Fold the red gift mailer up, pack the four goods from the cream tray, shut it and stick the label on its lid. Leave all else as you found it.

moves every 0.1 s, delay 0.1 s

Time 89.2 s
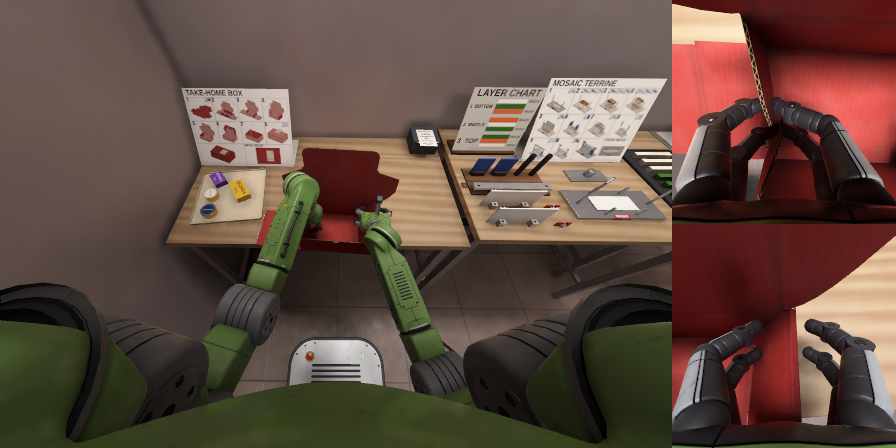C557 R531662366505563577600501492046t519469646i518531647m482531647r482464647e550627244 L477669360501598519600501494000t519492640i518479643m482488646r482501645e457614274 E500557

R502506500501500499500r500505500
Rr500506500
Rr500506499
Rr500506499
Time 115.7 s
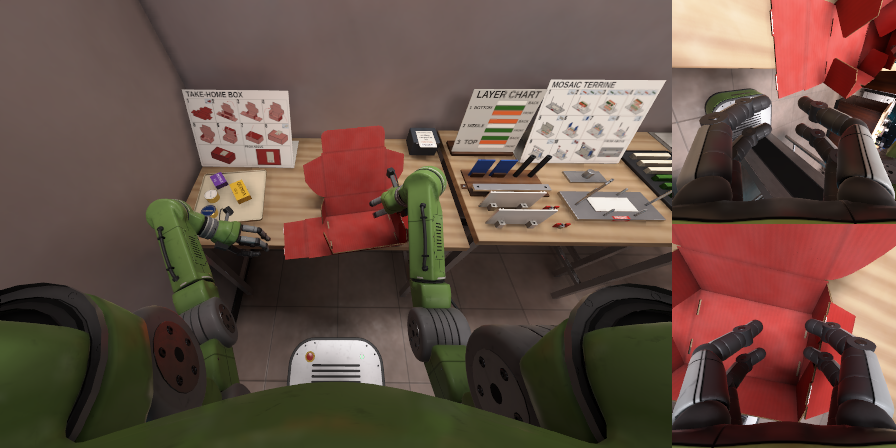C557 R542649367486586549594496534046t519469647i518531647m482531647r482469646e549620265 L440658333567574504574433505030t518523647i518477646m482477646r482523647e439611265 E500557

R524510513520517508500
R515518507512510504500e499518483 Le500499500
R506523502505504501500
R500523500504501500500
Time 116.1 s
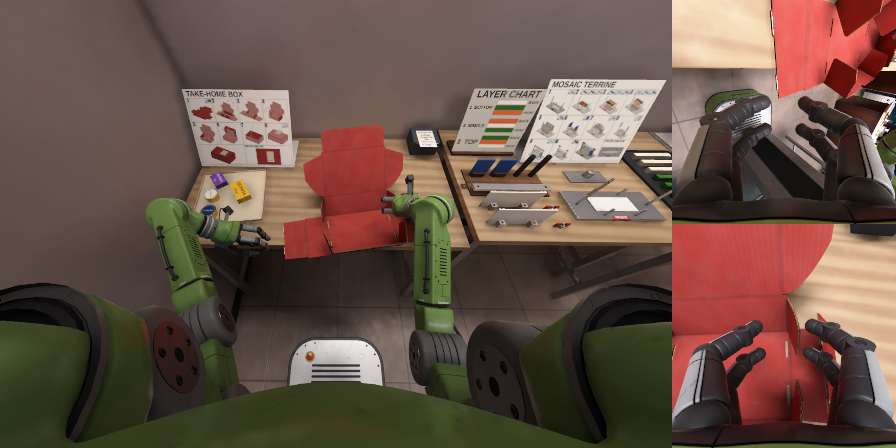C557 R551653373490571570599500513046t519469647i518531647m482531647r482469646e550627255 L440657333567574504574433505030t518523647i518477646m482477646r482523647e439609265 E500557

R498520500505500500500
R497519499506500501500
R497517500506500501500
R498515500507500501500
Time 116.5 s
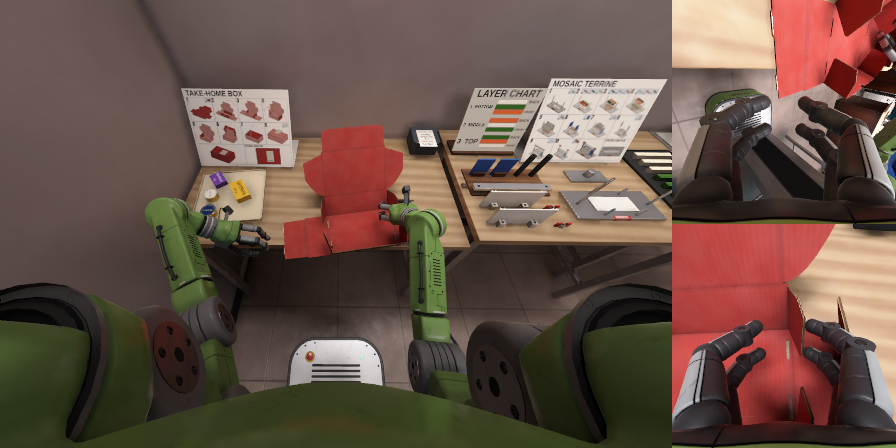C557 R550661373490566574599500513046t519469647i518531647m482531647r482469646e549630251 L440657333567574504574433505030t518523647i518477646m482477646r482523647e439609265 E500557

R499512500507500501500
R500508500
hold
hold
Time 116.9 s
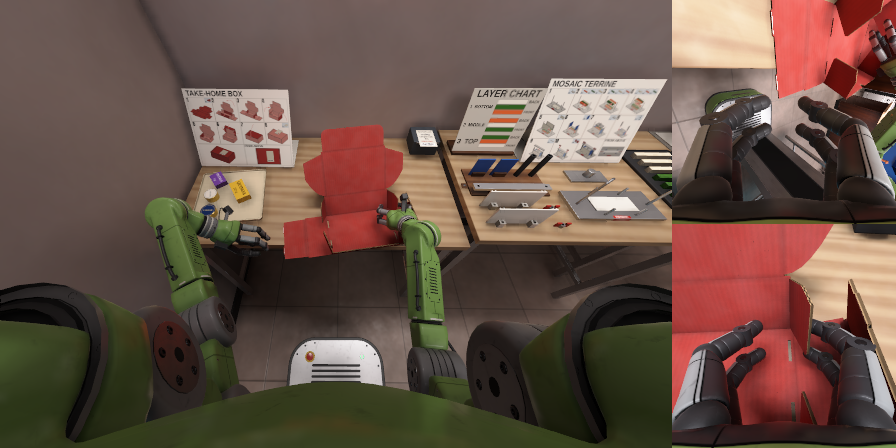C557 R549666374490561579599500513046t519469647i518531647m482531647r482469646e549632247 L440657333567574504574433505030t518523647i518477646m482477646r482523647e439609265 E500557

hold
Rt500505500i500495500m500495500r500505500
hold
Rt500505500i500495500m500495500
Rt500505500i500495500m500495500r500505500
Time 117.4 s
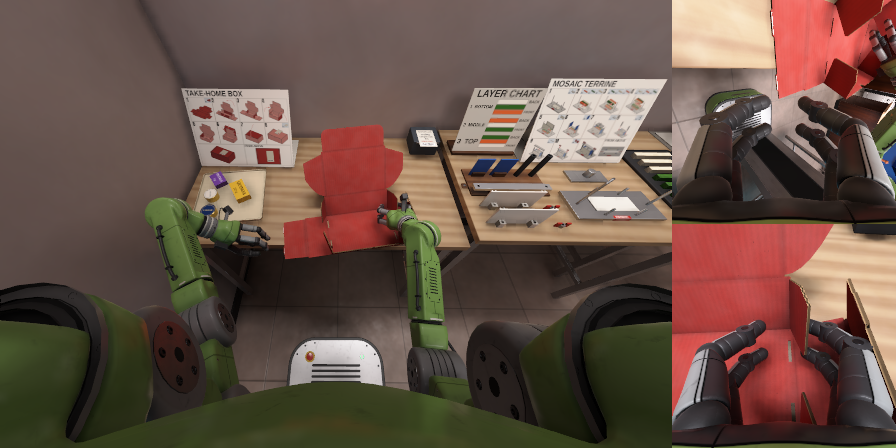C557 R549666374489561579599500513038t519473647i518528647m482527647r482473646e549632247 L440657333567574504574433505030t518523647i518477646m482477646r482523647e439609265 E500557

R500499499t500505500i500495500m500495500r500505500
Rt500505500i500494500m500495500
Rt500505500i500494500m500495500r500505500
Rt500505500i500494500m500495500r500505500
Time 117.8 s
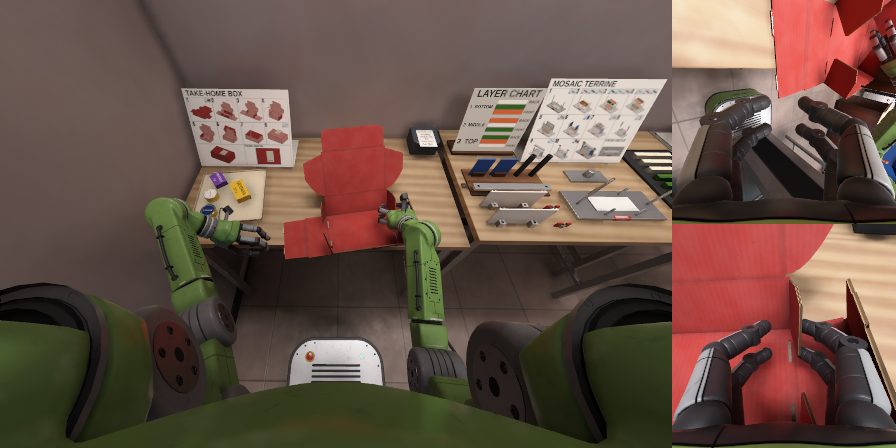C557 R549666374489561579599500513027t519479647i518523647m482522647r482477646e549632247 L440657333567574504574433505030t518523647i518477646m482477646r482523647e439609265 E500557

Rt500505500i500494500m500495500
Rt500505500i500494500m500495500r500505500
Rt500505500i500494500m500495500r500505500
Rt500505500i500494500m500495500
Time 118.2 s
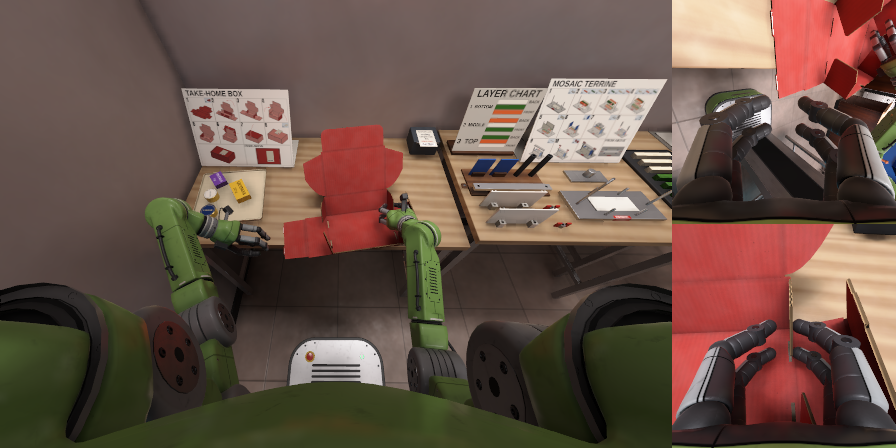C557 R549666374489561579599500513015t519485647i518516647m482516647r482483646e549632247 L440657333567574504574433505030t518523647i518477646m482477646r482523647e439609265 E500557

Rt500505500i500494499m500495500r500505500
Rt500505500i500494499m500495500r500505500
Rt500505500i500494499m500495500r500505500
Rt500505500i500494500m500495500r500505500
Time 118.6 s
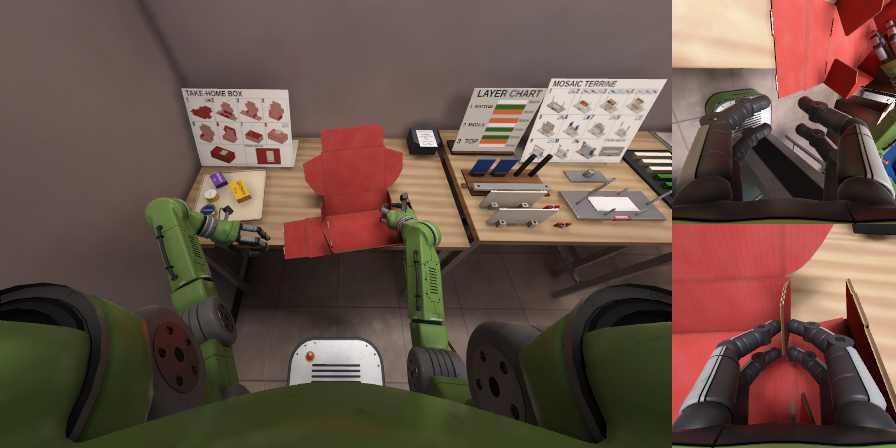C557 R549666374489561579599500513003t519492647i518510647m482511647r482488647e549632247 L440657333567574504574433505030t518523647i518477646m482477646r482523647e439609265 E500557

Rt500502500i500499500m500495500r500505500
Rt500500499i500500499m500495500r500505500
Rt500503498i500496498m500498499r500501499
Rt500512495i500483492m500487493r500513493
Rt500520490i500471485m500475484r500525485
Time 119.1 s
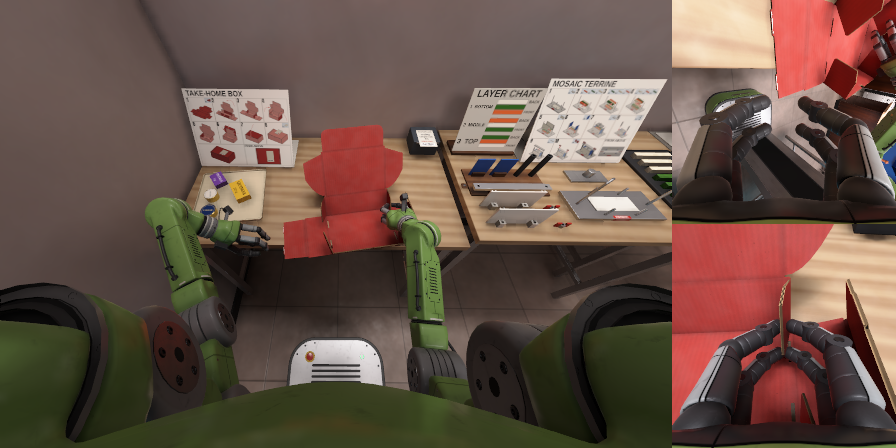C557 R549666374490561579599500513001t519493647i518510647m482506647r482493647e549632247 L440657333567574504574433505030t518523647i518477646m482477646r482523647e439609265 E500557

Rt500525485i500464477m500468478r500532479
hold
hold
Ri500466478
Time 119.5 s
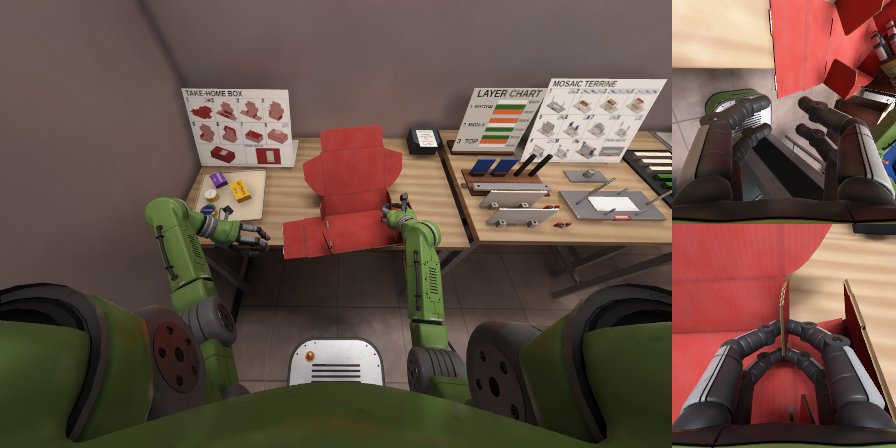C557 R549666374490561579599500513000t519495646i518508646m482504645r482495645e549632247 L440657333567574504574433505030t518523647i518477646m482477646r482523647e439609265 E500557

Rm500470480 L499500499
R498499499 L498500499 B500498500
R496499499 L496499499 B500496500
R495499499 L495499499 B501494500
R494500498 L494499499 B501493500
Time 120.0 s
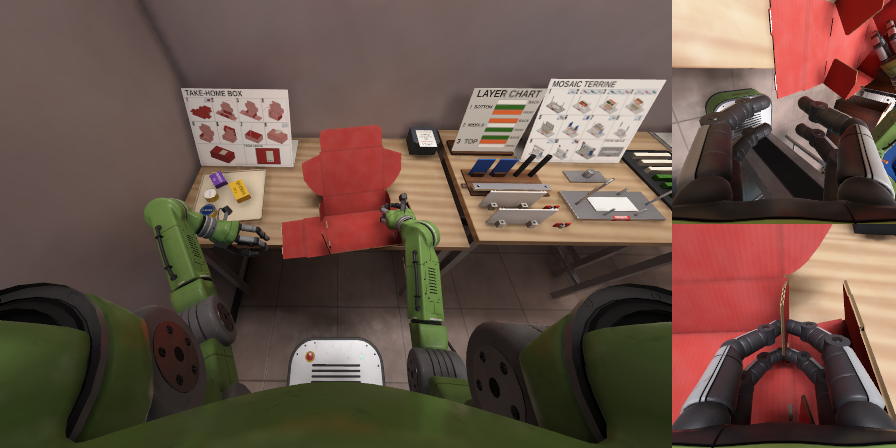C557 R549666373490561579599500513000t519495646i518508646m482504645r482495645e549632247 L439657333567574504574433505030t518523647i518477646m482477646r482523647e439609265 E500557

R492500498 L493499499 B501491500
R490500498 L490499498 B501490500
R488500498 L488500498 B501488500
R487500499 L487500498 B501487500
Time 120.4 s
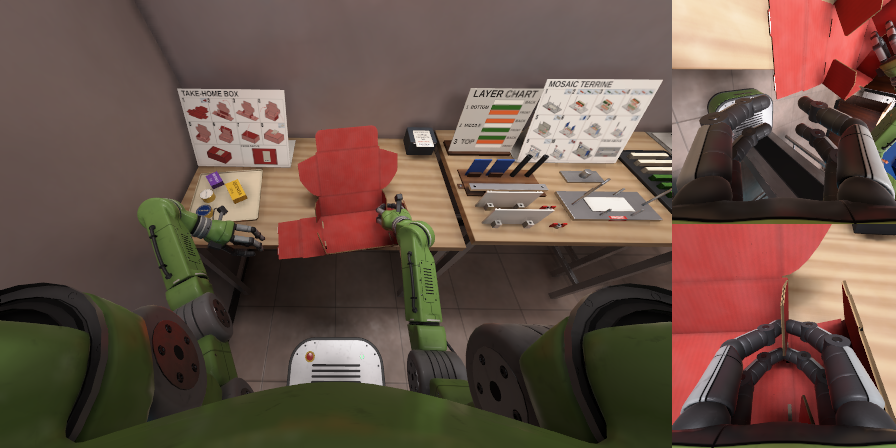C557 R545666373490561579599500513000t519495646i518508646m482504645r482495645e549632247 L435657333567574504574433505030t518523647i518477646m482477646r482523647e437608266 E500557

R486499499 L487499498 B501486500
R485499498 L486499498 B501486500
R484500498 L485499498 B501485500
R484500498 L484499498 B501484500
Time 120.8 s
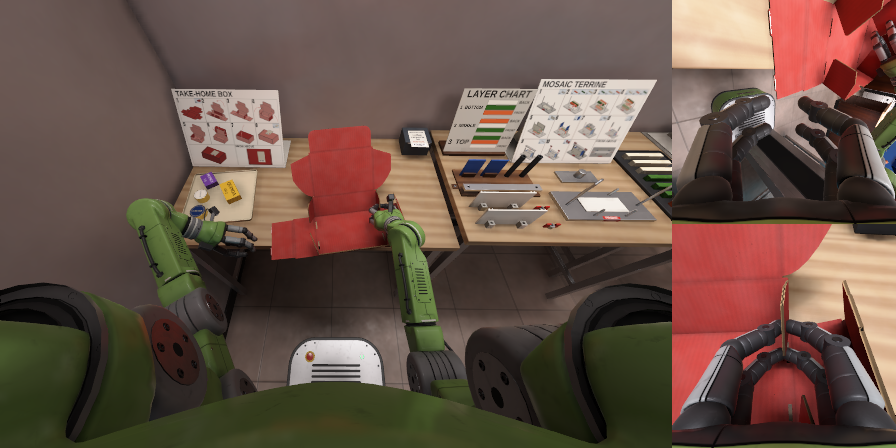C557 R538666373490561579599500513000t519495646i518508646m482504645r482495645e549632246 L429657332567574504574433504030t518523647i518477646m482477646r482523647e434607268 E500557

R484500497 L484499498 B501484500
R485500497 L484499498 B501484500
R485499498 L484499498 B502484500
R484499498 L485499498 B502484500
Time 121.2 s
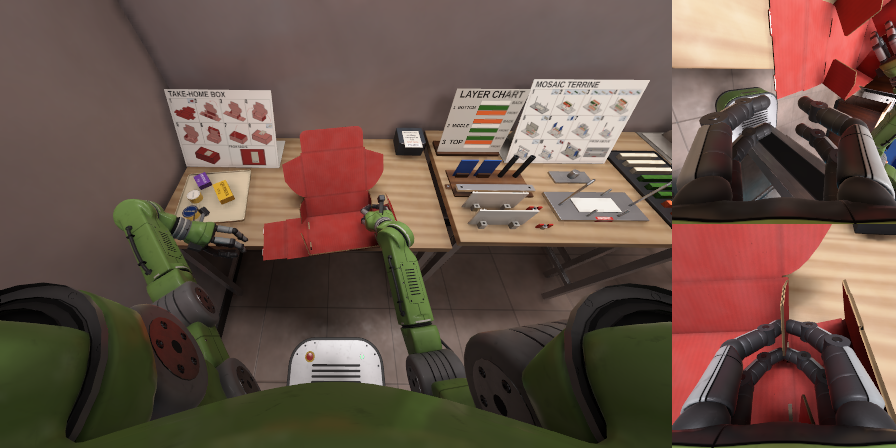C557 R531666372490561579599500513000t519495646i518508646m482504645r482495645e549632246 L422657332567574504574433505030t518523647i518477646m482477646r482523647e430605271 E500557

R485500498 L486500498 B501485500
R486500498 L486500498 B501486500
R487500498 L487499497 B501487500
R488500498 L488499498 B501488500
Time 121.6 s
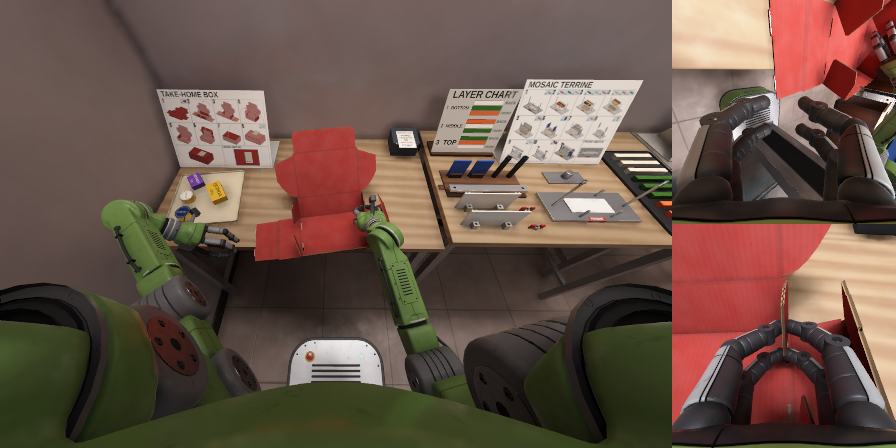C557 R524666371490561579599500513000t519495646i518508646m482504645r482495645e549632247 L415657331567574504574433505030t518523647i518477646m482477646r482523647e425603273 E500557

R489499499 L490499499 B501490499
R491499499 L491499499 B501491499
R493499499 L493500498 B501493500
R495500499 L495500498 B500494501
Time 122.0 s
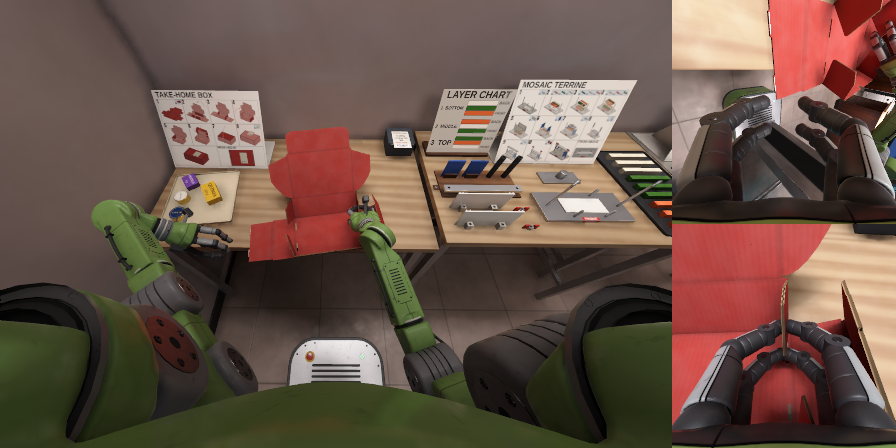C557 R519666371490561579599500513000t519495646i518508646m482504645r482495645e548632248 L410657331567574504574433505030t518523647i518477646m482477646r482523647e422602274 E500557

R496500499 L496499499 B500496500
hold
hold
hold
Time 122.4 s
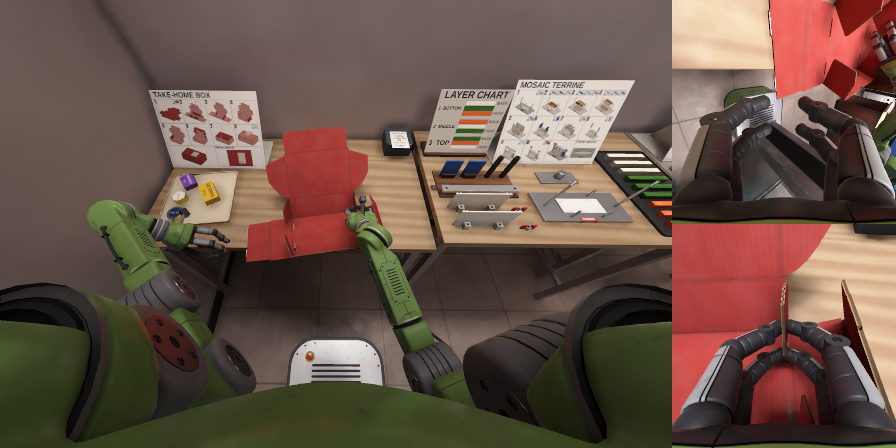C557 R518666371490561579599500513000t519495646i518508646m482504645r482495645e548632248 L408657331567574504574433504030t518523647i518477646m482477646r482523647e421602275 E500557

Rt500513493i500479490m500482490r500518490 L510502510510511499500
Rt500501499i500498499m500498499r500502499 L520505521520522497500
Rt500499500i500501500m500501500r500499500 L524506525524526497500
R501500499499500500500t500499500i500501500m500501500r500499500 L523505525525525497500e502509514
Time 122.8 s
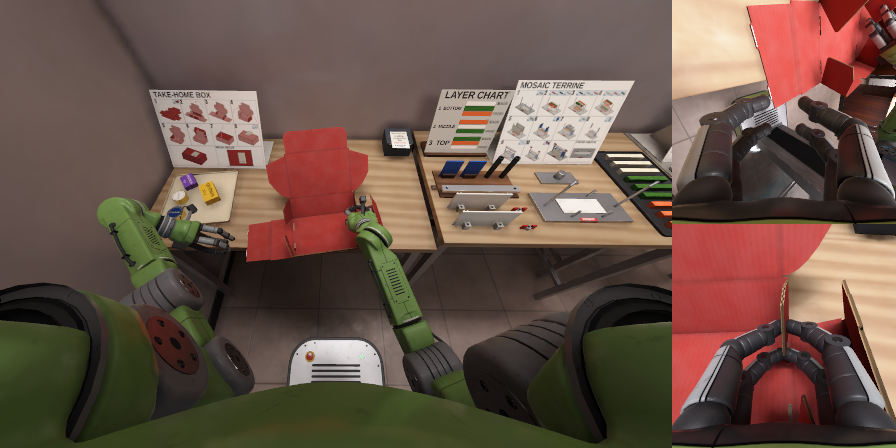C557 R518666371490561579599500513000t519494646i518508647m482505645r482494645e549632249 L413659335569572503571432483030t518523647i518477646m482477646r482523647e422604277 E500557

R500503497491500499500t500499500i500502500m500501500r500499500 L523505524526525497500e502506514
R500506494483500498500t500498500i500502500m500502500r500498500 L523505524526524496500e501507515
R500505494479499497500t500491499i500508499m500508500r500492500 L523506524526523496500
R499505493478499497500t500486500i500513500m500514501r500486501 L523506525527523497500
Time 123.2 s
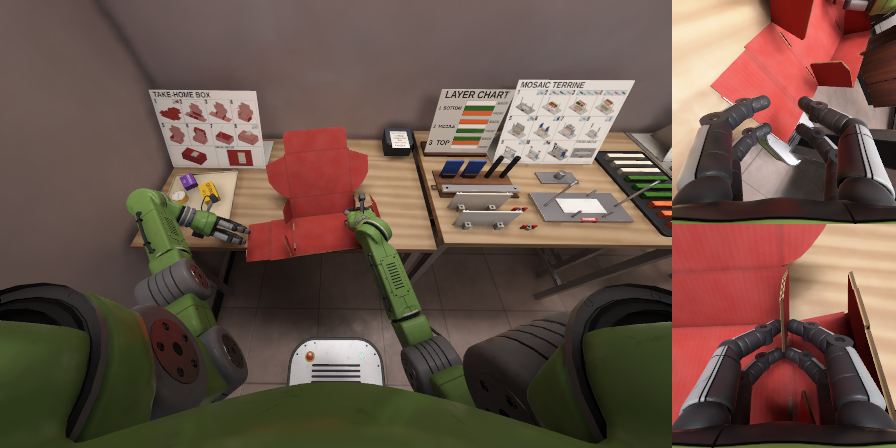C557 R518667370491570571599500513003t519492647i518511647m482507646r482492646e547631252 L423661346574567502552445434030t518523647i518477646m482477646r482523647e422608284 E500557

R499504491478499497500t500482500i500517500m500519501r500481501 L523506525527523497500
R500504489478500497500t500482500i500518500m500520500r500480500 L523505524527522496500
R500503488478500497500t499483500i500517500m500519500r500481500 L523505524528522496500
R500503487479500497500i500511500m500514500r500488500 L521505523526520496500
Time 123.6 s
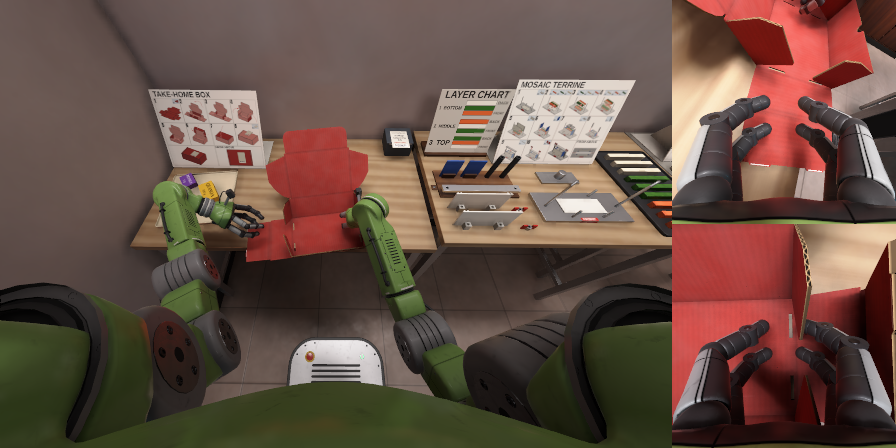C557 R517671365494589544599500514037t519474647i518527647m482524647r482474647e544625264 L433664357579562501520476405030t518523647i518477646m482477646r482523647e423613291 E500557

R501505488483500498500m500512500 L513502514516512498500
R501507490487500498500m500510500 L505500504506504500500
R501509492492500499500t500499500m500509501r500499500
R501511494496500500500
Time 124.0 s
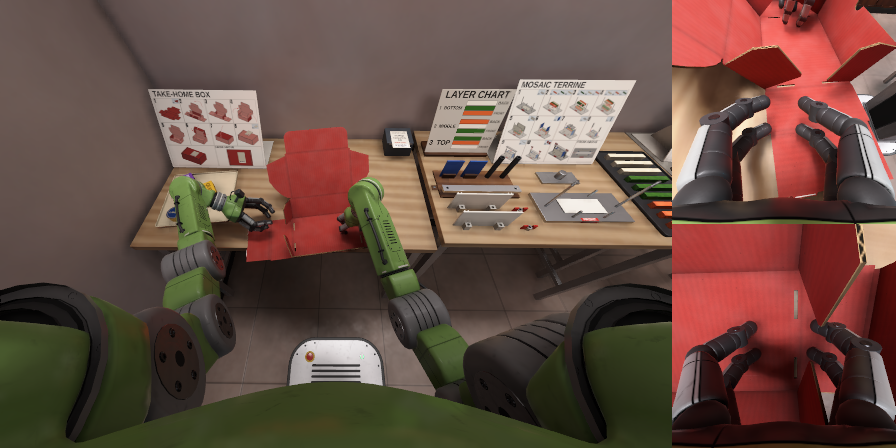C557 R517672360497598521599500514059t518463646i518537647m482537646r482463646e541619273 L439665364581559499499500400030t518523647i518477646m482477646r482523647e424614297 E500557

R502511496r500498501
Rr500497501 L501499499
hold
Rm500503501r500496501
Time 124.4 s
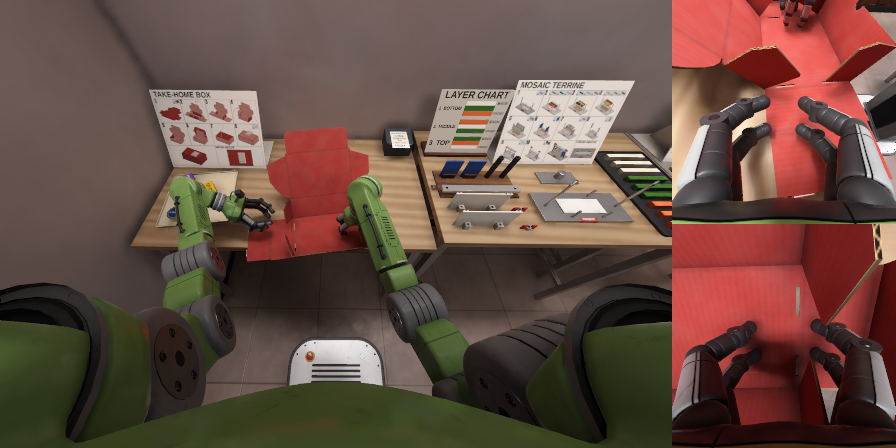C557 R517673360497598518599500514059t518462646i518538647m482540646r482464646e541619275 L439665364581559500500500400030t518523647i518477646m482477646r482523647e424614297 E500557

Rm500503502
Rr500495501
Rm500503502r500495502 L502499499
Rm500503502
Rr500495502 L502499499
